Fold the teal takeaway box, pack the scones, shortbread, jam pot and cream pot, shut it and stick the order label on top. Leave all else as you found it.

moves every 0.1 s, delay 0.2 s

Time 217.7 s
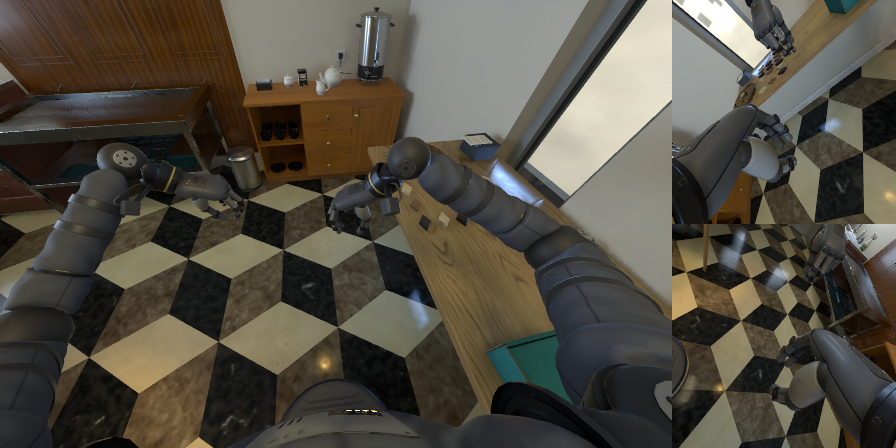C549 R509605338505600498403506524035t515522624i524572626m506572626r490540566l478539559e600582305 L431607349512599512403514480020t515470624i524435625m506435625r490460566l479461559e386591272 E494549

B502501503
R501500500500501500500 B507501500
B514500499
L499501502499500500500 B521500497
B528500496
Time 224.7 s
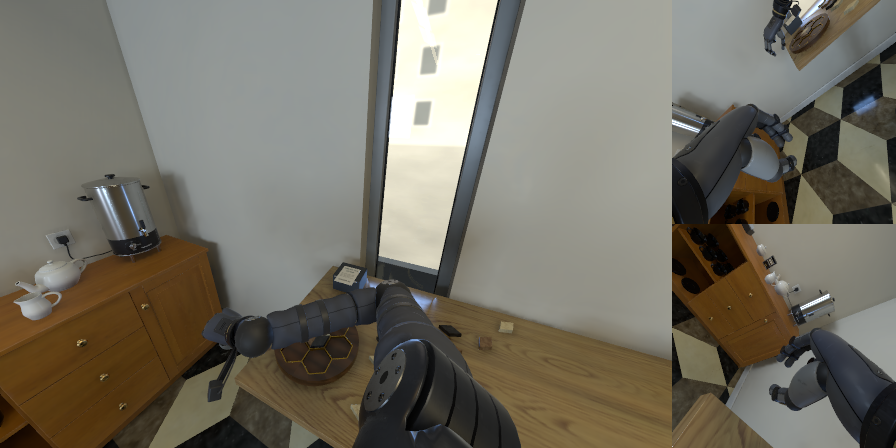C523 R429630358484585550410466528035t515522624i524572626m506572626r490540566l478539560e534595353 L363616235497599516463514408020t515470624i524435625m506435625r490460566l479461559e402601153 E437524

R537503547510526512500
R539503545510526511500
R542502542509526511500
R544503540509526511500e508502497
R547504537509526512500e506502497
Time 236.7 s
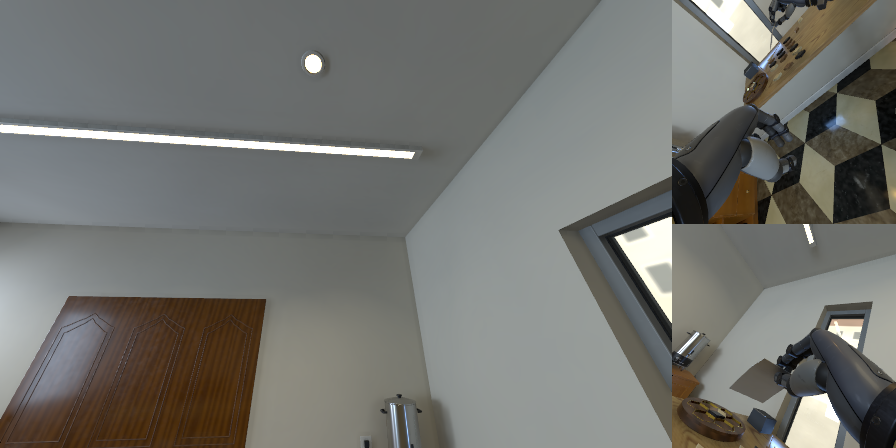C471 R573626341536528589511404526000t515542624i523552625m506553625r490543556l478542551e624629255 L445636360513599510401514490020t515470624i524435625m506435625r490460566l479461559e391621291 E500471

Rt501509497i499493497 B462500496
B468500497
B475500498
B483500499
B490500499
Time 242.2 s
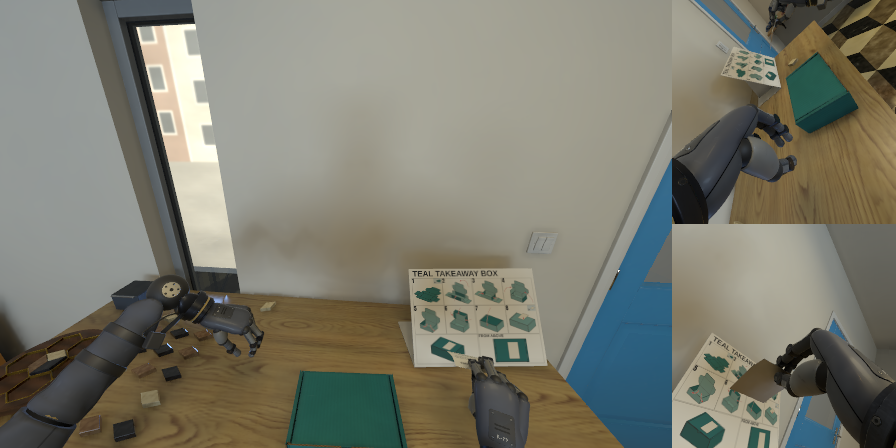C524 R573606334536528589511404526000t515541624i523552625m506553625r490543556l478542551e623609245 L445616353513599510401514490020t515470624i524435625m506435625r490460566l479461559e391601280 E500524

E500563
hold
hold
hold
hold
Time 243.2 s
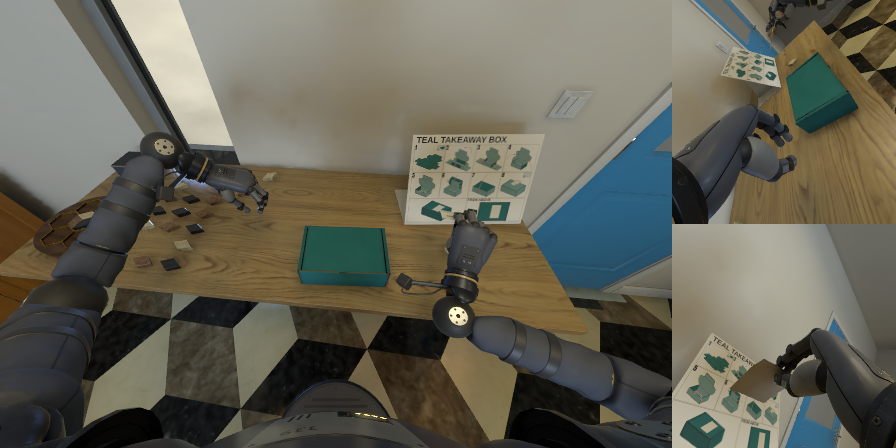C549 R573597338536528589511404526000t515541624i523552625m506553625r490543556l478542551e623599249 L445606356513599510401514490020t515470624i524435625m506435625r490460566l479461559e391591284 E500549

R451511498500491500500 L551500497499500503500
R442512498500490500500e469528513 L560500497498500503500
R439513498500490500500e466527515 L564501496497500503500
R438513498500489500500e465525514 L564501496498500503500
R438513498500489500500e464523512 L564501496498500503500
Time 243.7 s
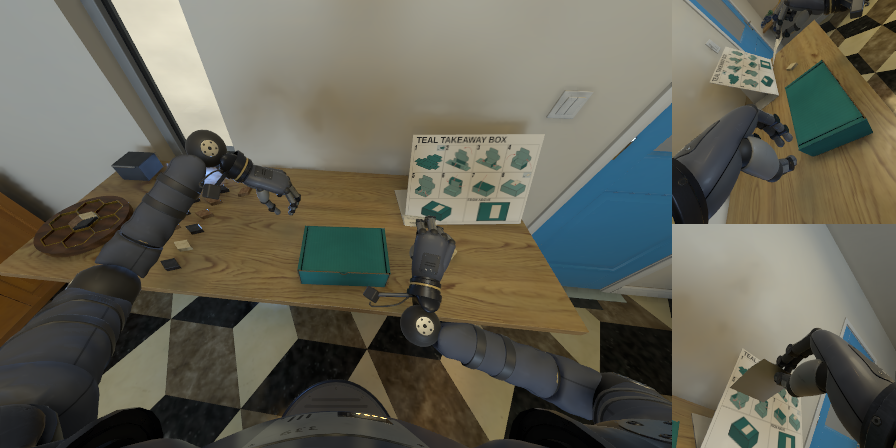C549 R548602337524528593507404527000t515541624i523552625m506553625r490543556l478542551e612611253 L469607355508599507401509490020t515470624i524435625m506435625r490460566l479461559e400593291 E500549

R440513498500489500500e464519512 L562500496498500503500
R447513499499490500500e468514510 L552500497499500503500
R457513500499492500500e474510508 L540500498499500502500
R474515503498495501500 L522500499
R489518505497497501500 L506500499
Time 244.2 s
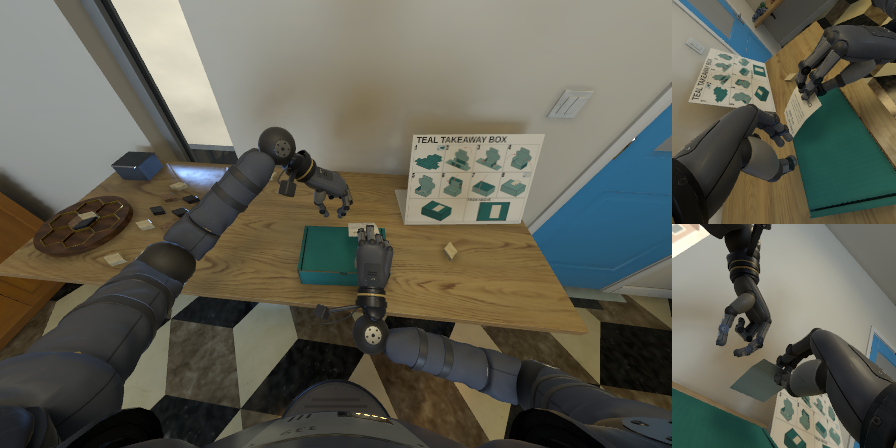C549 R516609336507529596502404529000t515541624i523552625m506553625r490543556l478542551e592623259 L500607353502600503401502490020t515470624i524435625m506435625r490460566l479461559e421592303 E500549

R497519504497499500500
R500519500497500500500
R501515496494500500500
R500512494491500500500
R500511494490500500500
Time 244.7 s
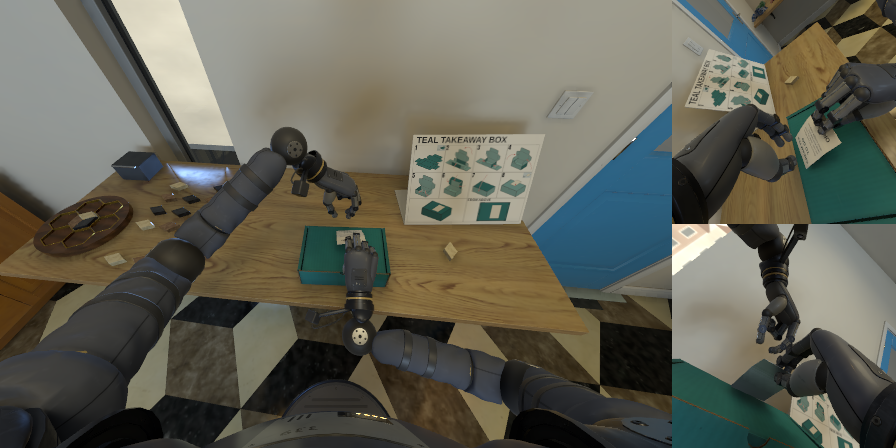C549 R511619337503534594501406534000t515541624i523552625m506553625r490543556l478542551e587625259 L504607353502600502401502490020t515470624i524435625m506435625r490460566l479461559e425592305 E500549

R500511494489500501500
R500511496490500501500
R500510497491500500500e501500499
R500506498494500500500
hold
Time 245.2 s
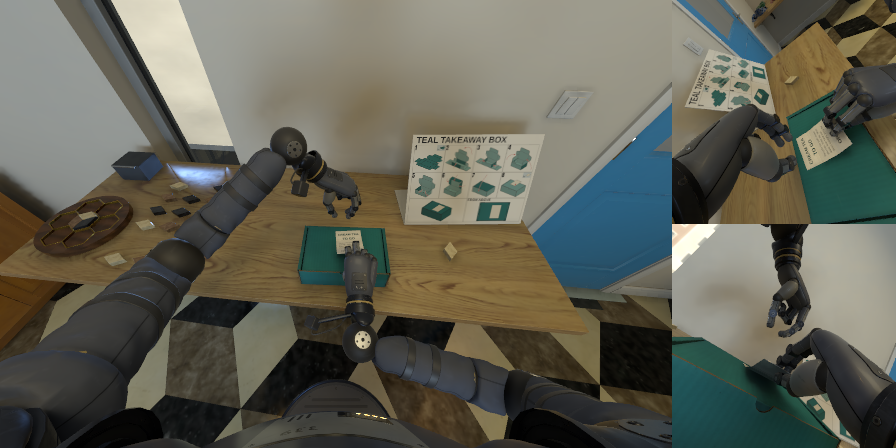C549 R511626334503551586502414551000t515541624i523552625m506553625r490543556l478542551e587626256 L504607353502600502401502490020t515470624i524435625m506435625r490460566l479461559e425592305 E500549

hold
hold
hold
hold
L501500501
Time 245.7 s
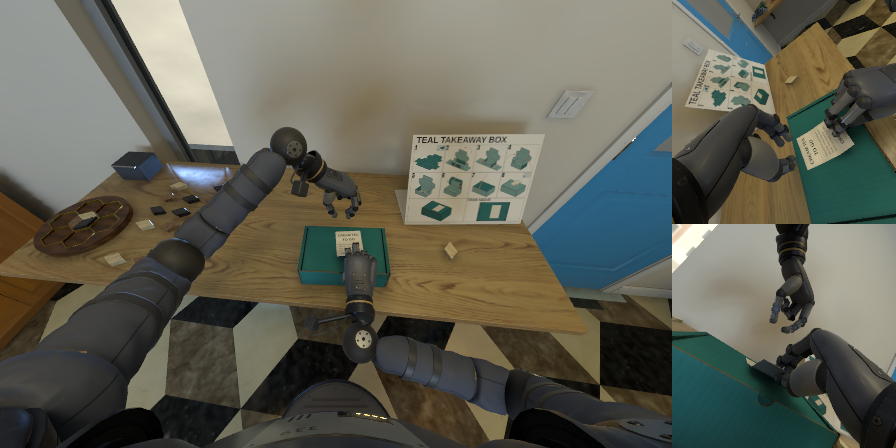C549 R511627334503554584502416554000t515541624i523552625m506553625r490543556l478542551e587626256 L504607353502600502401502490020t515470624i524435625m506435625r490460566l479461559e425592305 E500549

hold
hold
hold
L506516499
L513533498
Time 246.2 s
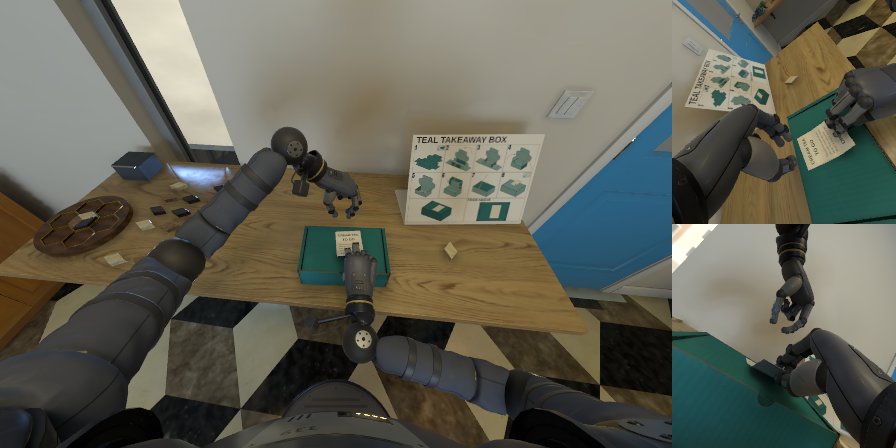C549 R511627334503554584502416554000t515541624i523552625m506553625r490543556l478542551e587626256 L504607353502600502401502490020t515470624i524435625m506435625r490460566l479461559e425592305 E500549

L517541497
L516540498
L511533498
L504523500
L500514500
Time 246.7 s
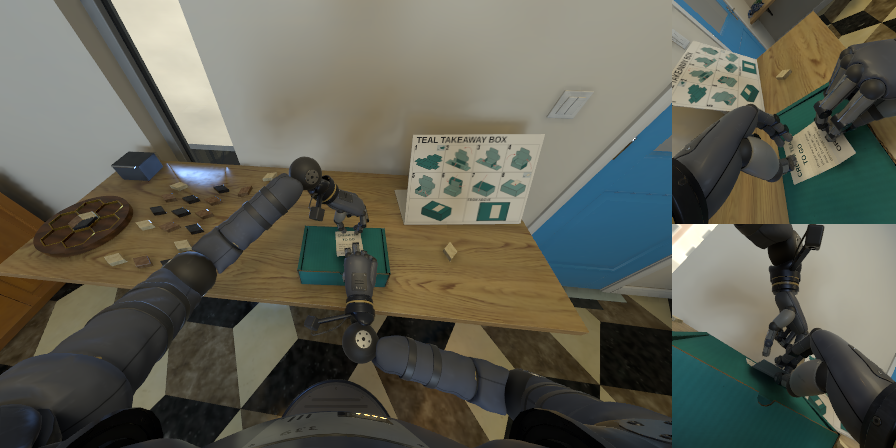C549 R511627334503554584502416554000t515541624i523552625m506553625r490543556l478542551e587626256 L511625352502600502401502490020t515470624i524435625m506435625r490460566l479461559e429598301 E500549

L500509500
L500508499
hold
Rm500496498
Lt501501501
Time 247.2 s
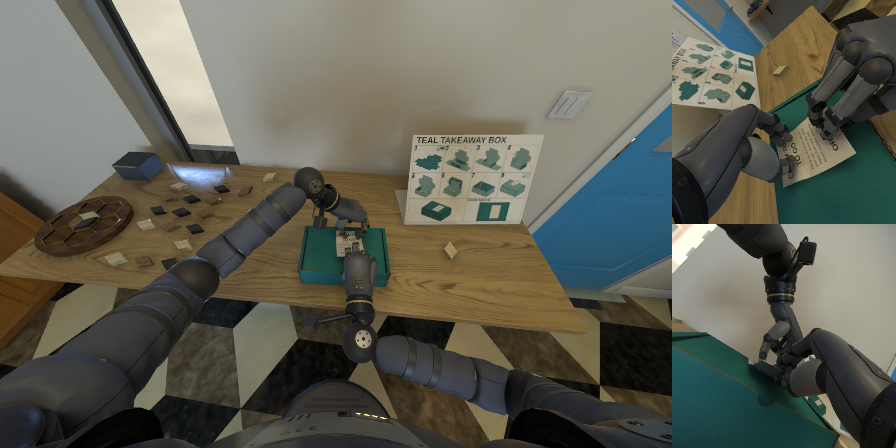C549 R511627334503554584502416554000t515541624i523552625m506553625r490543556l478542551e587626256 L512630353502600503401502490020t515470624i524435625m506435625r490460566l479461559e431601301 E500549

Rt501507498i499495498m500497499 Lt501498500m500501500
Rt500502499i500498499m500499499 Lt501494499i500503500m500503499r500500498l500499498
Rt500499500i500501500m500501500 Lt500501500i500501500m501500500r499500500l500499500
Rt500498500i500502500m500502500 L500507500m500499500r500500501l500500501
Rt500497500i500504500m500504500 Lt500502501i500499500r500500501
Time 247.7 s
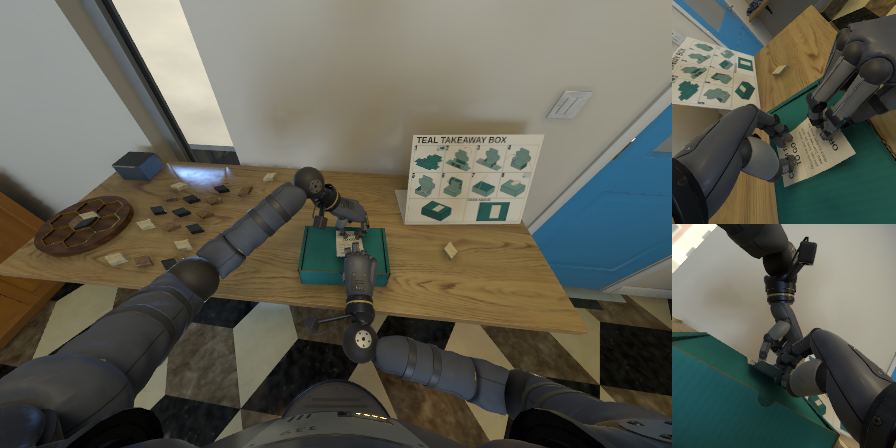C549 R511627334503554584502416554000t515540624i524552625m506553625r490543556l478542551e587626256 L512630353501600503401502490018t515470624i524437625m506437625r490460565l479461558e431601301 E500549

Rt500496500i500505500m500505500
Rt500492500i500507500m500507500r500499502l500498504 Lt501501501
Rt500492500i500506501r500498506l500499503 Lt501501501
Rt500493500r500499504l501498506
Ri500502500l500499503
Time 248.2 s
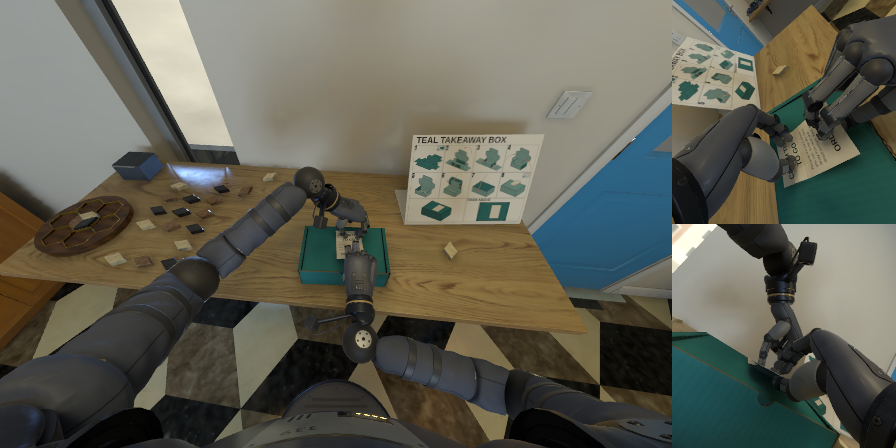C549 R511627334503554584502416554012t515533624i524559625m506561625r490542558l478541553e587626256 L512630353502600503401502490020t515470624i524436625m506436625r490460566l479461560e431601301 E500549

Rt500497500r500500502l500500503
Rt500499500l500500502
R500500499r500500502 Lt500502501
R500499495r500500502
R500498490t500501499r500500502l501500501
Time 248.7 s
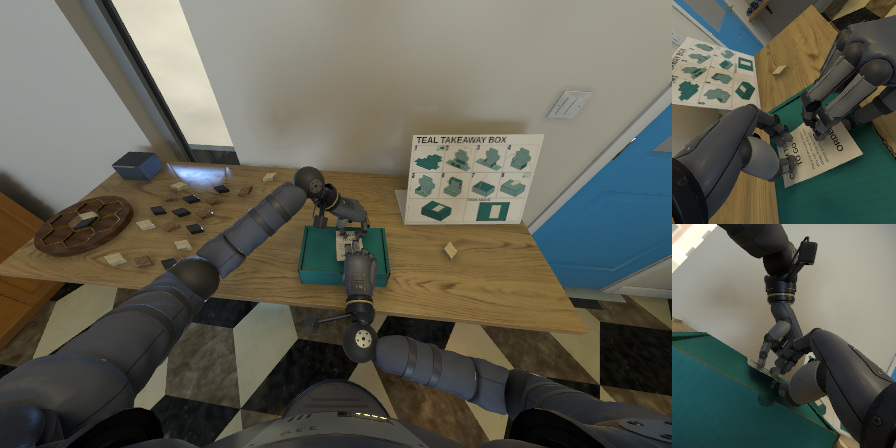C549 R511627334503554584502416554019t515528624i524562625m506562625r490541563l478540558e587626256 L512630353502600503401502490020t515470624i524436625m506436625r490460566l479461560e431601301 E500549

R500497486r500500502
R500496485t499501499
R499496486t498501500r500499501l500499501 Lt493503500
R499497487t499501500 Lt492503500
R500499495r500499501 Lt492504500
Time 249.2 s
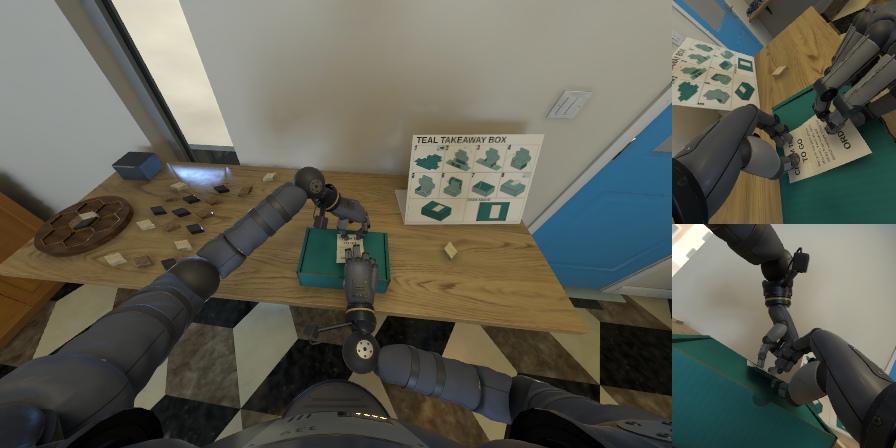C549 R511626328503554584502416554017t515530624i524562625m506562625r490541565l479540559e588627254 L512630352502600503401502490019t520469625i524436625m506436625r490460566l479461560e431601301 E500549

Lt492504500
Lt491504500
Lt491504501
Lt490504501
hold
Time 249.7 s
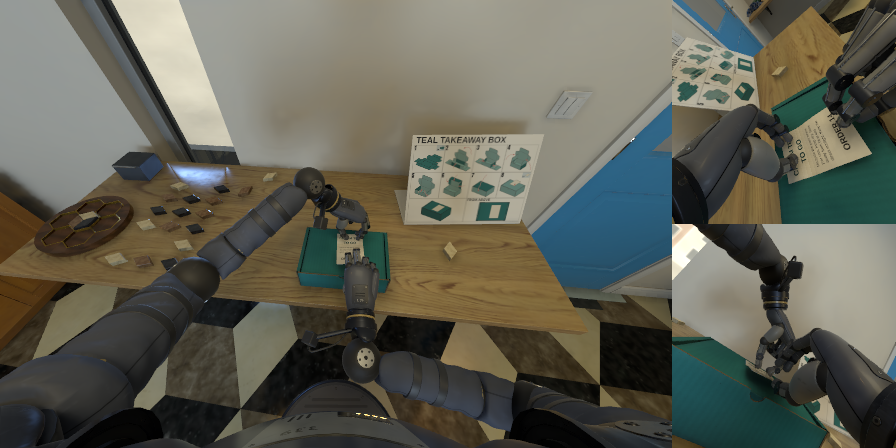C549 R511625326503554584502416554017t515530624i524562625m506562625r490540566l479539560e588627252 L512630352502600502401502490019t518470624i524436625m506436625r490460566l479461560e431601301 E500549

R500501503 Lt490505500
R499502504 Lt489505500
hold
hold
Lt490505500
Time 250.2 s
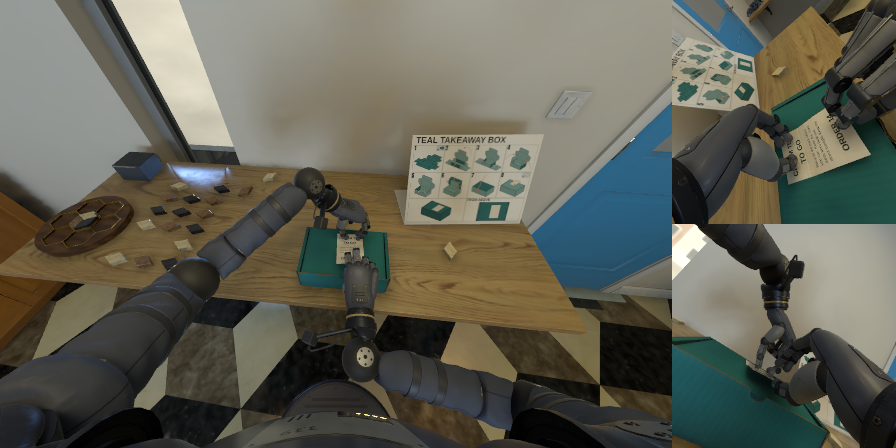C549 R510625326503554584502416554017t515530624i524562625m506562625r490540566l479539560e588627252 L512630352502600502401502490019t516470624i524436625m506436625r490460566l479461560e430601301 E500549

hold
R505498499
R514493492 Lt490506501
R522489488499499500500e526490493 L497507501
R528488489498497500500e536483494 L497507494
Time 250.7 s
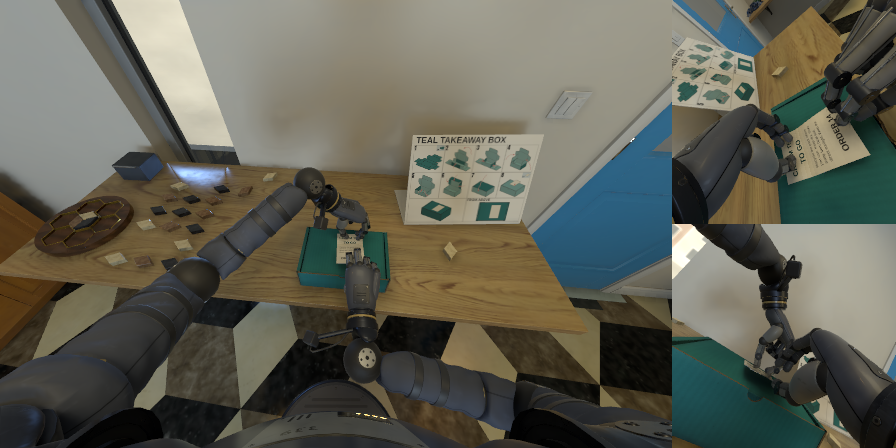C549 R512624325503554584502416554017t515530624i524562625m506562625r490540566l479539560e588627252 L512630352502600502401502490019t515470624i524436625m506436625r490460566l479461560e431601301 E500549

R538489496496492499500e550471488 L497508489
R550489505493486498500e568452477 L497508486500501500500t496508501
R558488510492481498500e576430472 L497507484t502509502
R559488511491479499500e571411475 L497507482t506510502
R555488511491479499500e554403484 L497507482t508508502
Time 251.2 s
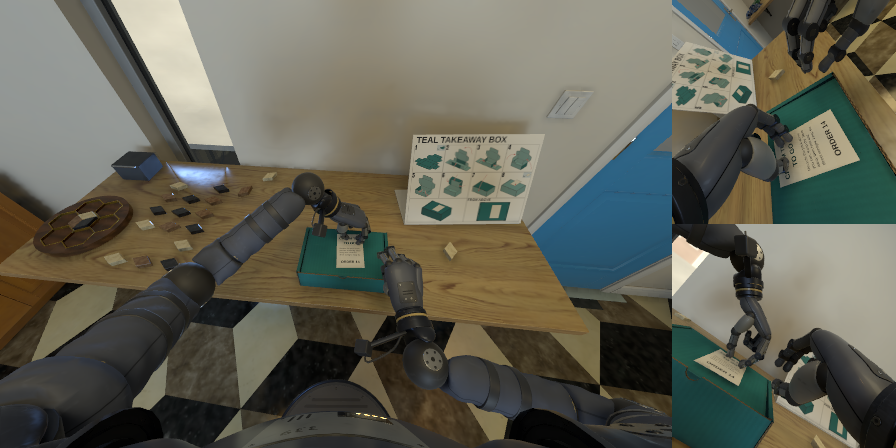C549 R533618322490560579491420560017t515530624i524562625m506562625r490540566l479539560e613612244 L512630347502600504400503490018t503469623i523437625m506436625r490460566l479461560e428603298 E500549

R545490510493482498500 L497507482498501501500t511506502i501498501
R532493508495487498500 L497508482t513505502i501497501
R516497505497494499500 L497508482498501500500t514503502
L497508481t515502502i500496501
L498508480
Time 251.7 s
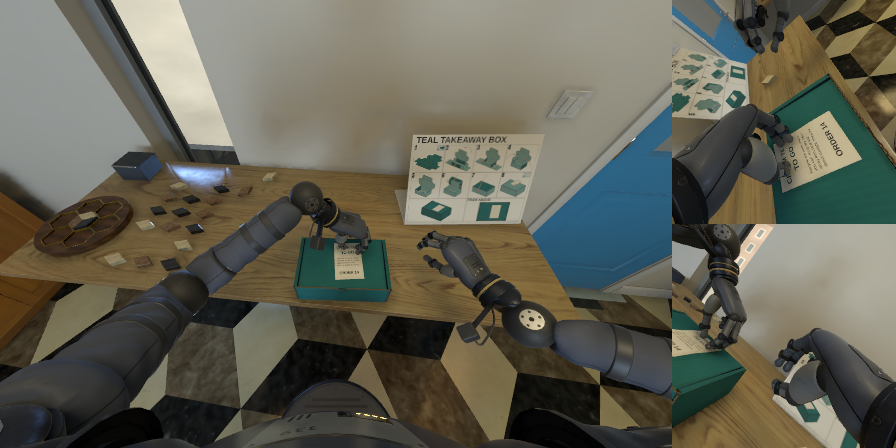C549 R556613327469570564469429563017t515530624i524562625m506562625r490540566l479539560e638567238 L512630339502600504400502492022t504473623i524438625m506436625r490460566l479461560e425605295 E500549

L499509480499501500500t516501502i500497501
L499509481t517501502
L498509484t518500502
L498510490t518500501
L499510494t517501501i500501500
